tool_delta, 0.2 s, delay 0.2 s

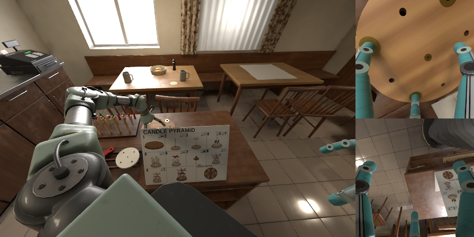R 389 277 97, 0 100 0, -80 0 60, 142, tips 0 -82 147, 71 41 147, -71 41 147. L -180 625 583, 21 98 5, 96 -21 17, 142, tips 0 82 147, 72 -41 147, -72 -40 146. Base. Head 37 42. Camera 668, 0 68 74, 100 0 0

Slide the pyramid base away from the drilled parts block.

R500502500500500500500 L500506489500500499500t500495500i495497501m505496501 B500500500
